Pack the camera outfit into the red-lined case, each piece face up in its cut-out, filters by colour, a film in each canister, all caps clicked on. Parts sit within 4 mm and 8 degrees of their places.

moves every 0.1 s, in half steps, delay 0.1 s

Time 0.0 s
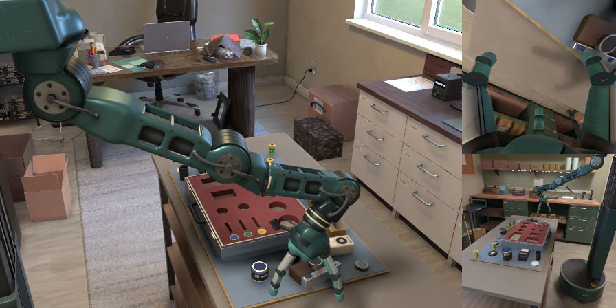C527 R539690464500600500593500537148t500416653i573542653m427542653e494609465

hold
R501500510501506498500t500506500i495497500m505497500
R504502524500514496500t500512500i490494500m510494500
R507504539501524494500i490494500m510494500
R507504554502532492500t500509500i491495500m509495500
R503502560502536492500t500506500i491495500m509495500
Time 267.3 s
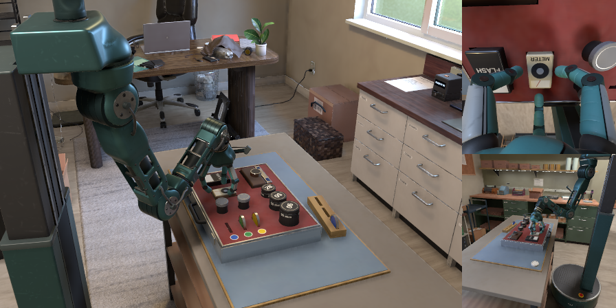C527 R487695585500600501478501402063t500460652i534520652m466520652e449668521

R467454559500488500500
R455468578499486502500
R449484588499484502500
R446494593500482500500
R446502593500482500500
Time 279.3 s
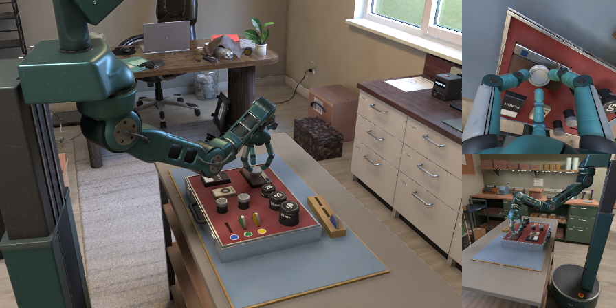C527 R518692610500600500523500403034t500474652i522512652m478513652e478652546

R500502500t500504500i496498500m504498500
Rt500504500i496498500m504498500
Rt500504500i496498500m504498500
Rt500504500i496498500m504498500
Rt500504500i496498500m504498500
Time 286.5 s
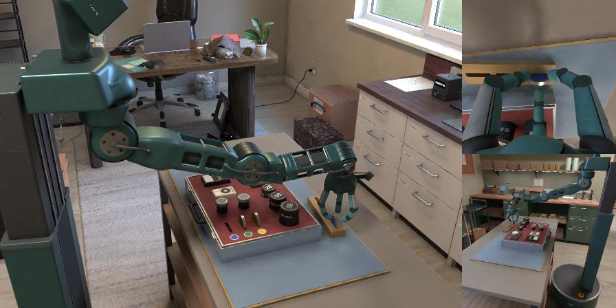C527 R576703550501600500469500405035t500475653i522513653m478513653e507640516

R500510500
hold
hold
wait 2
Rt500506500i494497500m505497500
Rt500512500i489494500m510494500
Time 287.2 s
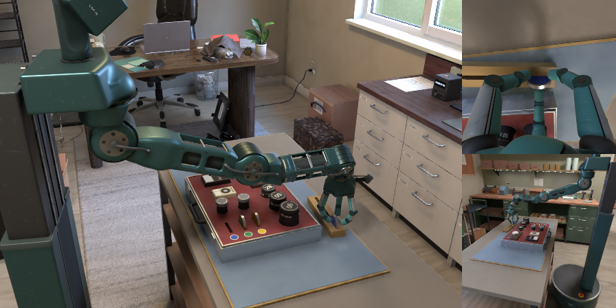C527 R576705550501600500469500405035t500475653i522513653m478513653e507640516

Rt500513500i488493500m511494500
Rt500502499i496498498m503498498
Rt500507497i490494495m510494495
Rt500502499i497498499m503498499
Rt500509497i490494496m510494496
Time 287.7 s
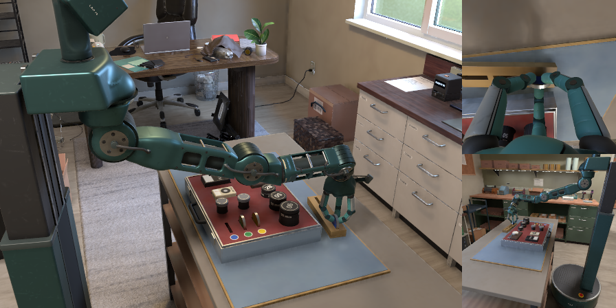C527 R576705550501600500469500405010t500487652i511506651m488507652e506640516

Rt500513494i484491491m516491491
Rt500516492i481489487m521488487
hold
hold
Rt500511494
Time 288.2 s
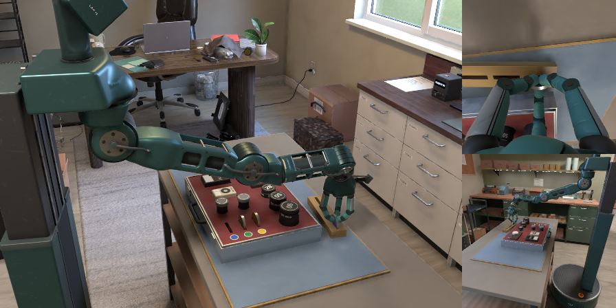C527 R576705550501600500469500405004t500492650i507504650m488507652e506640516

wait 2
R500496500
R500486500e503476499
R500470500e504458500
R500454500e503450499
R498448499e500458500
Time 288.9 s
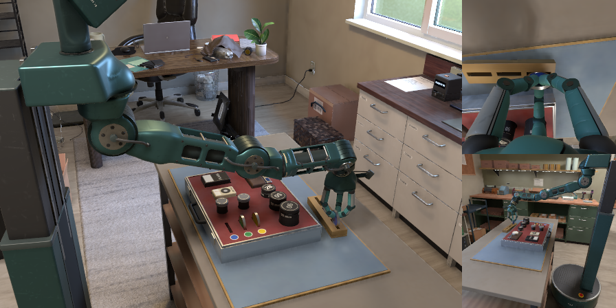C527 R576699550501600500469500405004t500492650i507504650m488507652e507633516

R498442499e498458499
R498446499e500458500
R500454500e501454498
R500456500e503452499
R500456500e503452499
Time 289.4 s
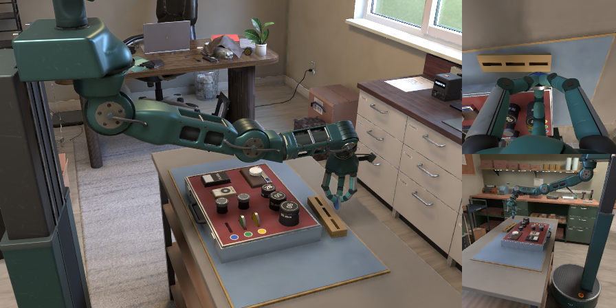C527 R576685550501600500469500405004t500492650i507504650m488507652e507621516

R498464499e503450499
R498480499e504464500
Re503484499
R500500500
hold
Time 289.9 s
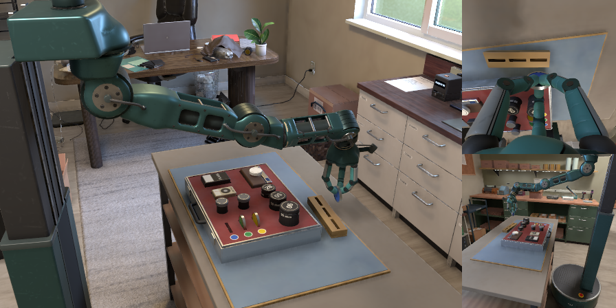C527 R576680550501600500469500405004t500492650i507504650m488507652e507614516

hold
hold
R489492498500498500500
R478484498
R459482494501498503500
R444482492
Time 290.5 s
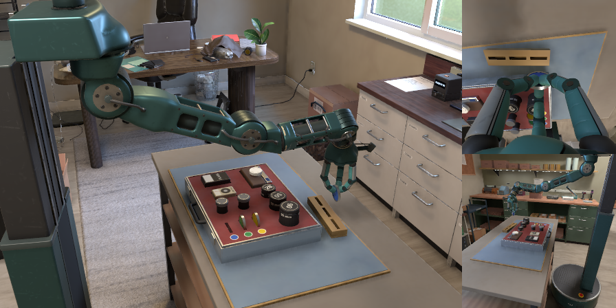C527 R574679550501600500470500405004t500492650i507504650m488507652e504620515

R428486487499498502500
R409488485499496502500
R397492485499494502500
R394496485498494503500
R397500485
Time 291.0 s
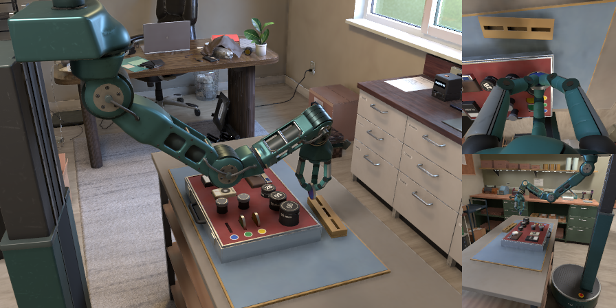C527 R553675546500600500473500404004t500492650i507504650m488507652e489642512

R397500485500496504500
R397500485500496504500
R397500485500496504500
R397504485500494504500
R397506485
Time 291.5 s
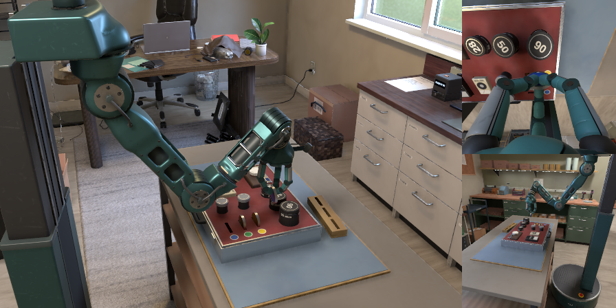C527 R525675542498600499476499403004t500492650i507504650m488507652e471657509

R402518485498496503500
R408532486498494503500
R425544489
R444554492501498503500
R465550495
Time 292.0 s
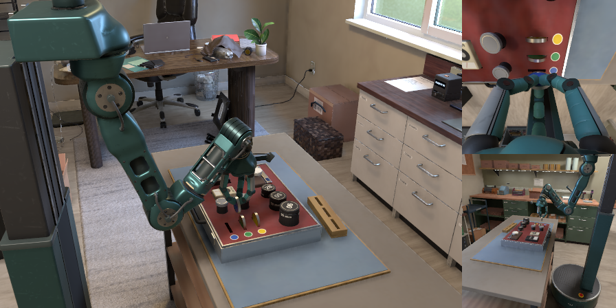C527 R498683538496600498480498402004t500492650i507504650m488507652e447667502

R483538497
R496522500
hold
hold
hold
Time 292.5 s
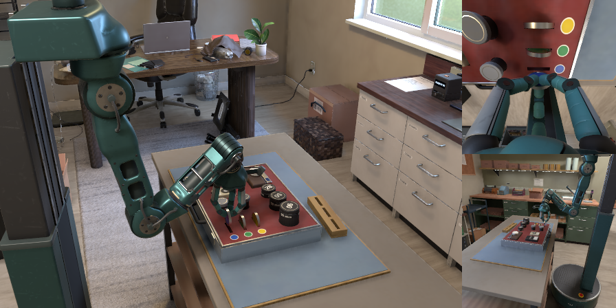C527 R494690537496600499481498402004t500492650i507504650m488507652e442668500

hold
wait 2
R502506501
R502512501
R502514501
R502512501
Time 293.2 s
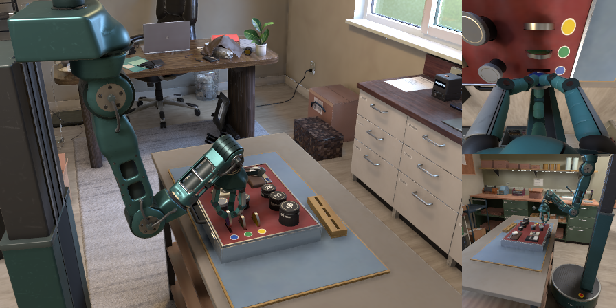C527 R495692537495600499481498402004t500492650i507504650m488507652e442668500

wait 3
R500500500
hold
hold
R500502500
R500506500
R500510500
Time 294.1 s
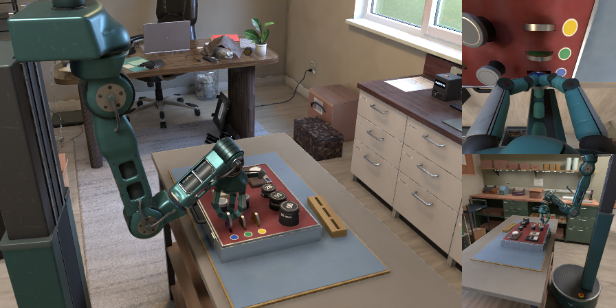C527 R495694538496600499481498402004t500492650i507504650m488507652e441668500

R500512500
R498514499
R498514499
R500516500
R500514500
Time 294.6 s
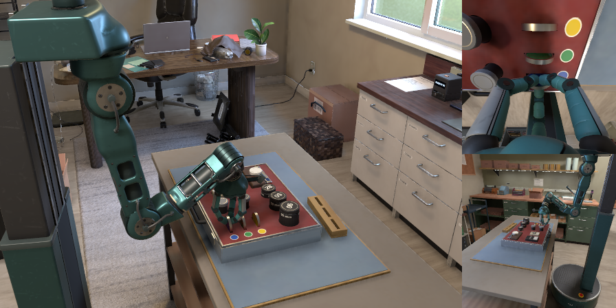C527 R495697538495600499481498402003t500492650i507504650m488507652e439668499

R500508500
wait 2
Rt500510494i485492490m520489488
Rt500505497i491495494m514492492
Rt500495500i502501499m503498497
Rt500489502i510506502m496502500
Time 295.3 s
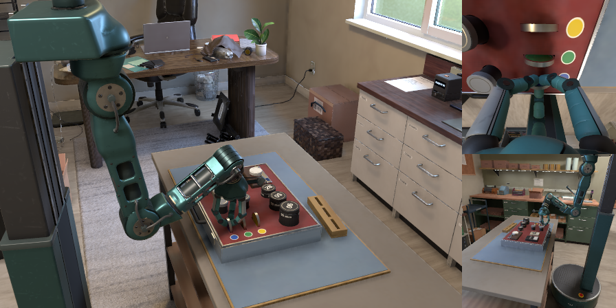C527 R495698538496600499481498402004t500491650i507504650m488507652e438668499

Rt500488502i511506502m495503500
Rt500489503i511507503m495503501
Rt500496501i505503502
Ri501501500m499501500
Rt500501500
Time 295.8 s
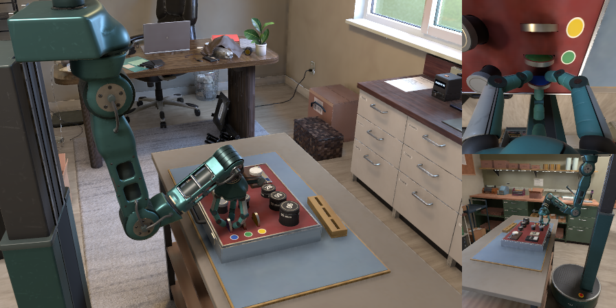C527 R495699538496600499481498402026t500478653i519511653m482510653e438668499

hold
Rt500501500
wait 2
R500484500t500494499i505503500m495503500
R500464500t500490499i509505500m491505500
R502448501t500491500
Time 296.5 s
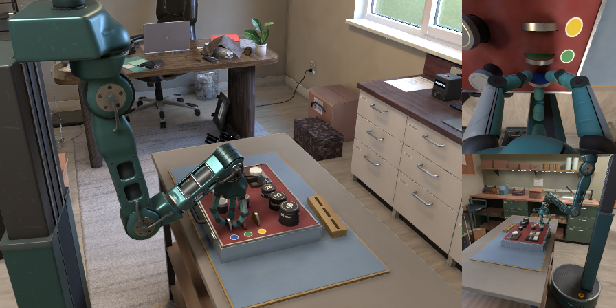C527 R495695537496600499481498402033t500475652i521512652m479512652e440668499

R500444500
R500450500
R500462500t500499500
R500480500
R500494500
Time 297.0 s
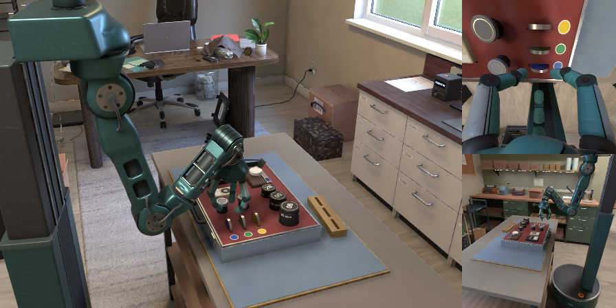C527 R495684538496600499481498402045t500470652i527515652m474515652e446667501

hold
hold
hold
hold
hold
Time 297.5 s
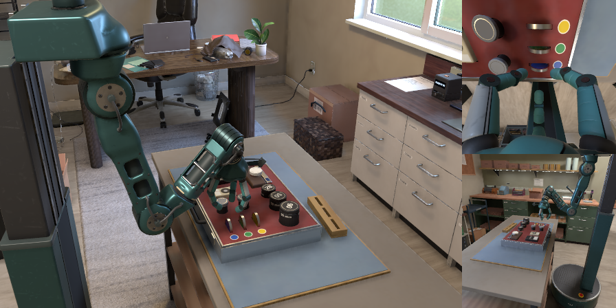C527 R495684538495600499481498402045t500469652i527515652m473515652e446667502

hold
hold
hold
hold
hold
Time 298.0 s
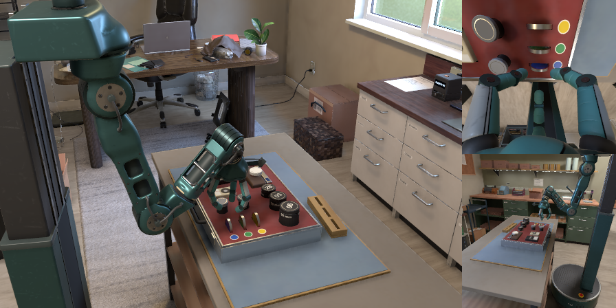C527 R495684538496600499481498402045t500469652i527515652m474515652e446667502

done
